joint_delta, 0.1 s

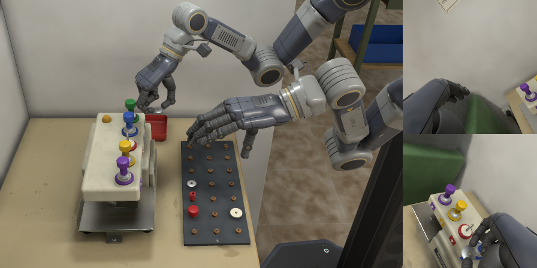R joints 10 40 -23 87 26 -88 -3, 568 -86 1021, -5 9 -100, 90 43 -1, 10, tips 18 29 107, 18 63 108, 6 45 63, -10 42 56, -22 42 51. L joints -55 28 60 136 -9 -84 -22, 467 191 1138, 47 0 -88, -88 -1 -47, 96, tips 15 12 123, 21 -106 124, 4 -106 125, -13 -107 122, -28 -104 102. Torso joints 667. Base. Camera 610 819 1661, -13 -78 -62, -99 14 4

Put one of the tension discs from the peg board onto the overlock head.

R461560504380502564499490t500506497i501493497m500500500r500500500l500499500 L500500500501500499500500 B500500500
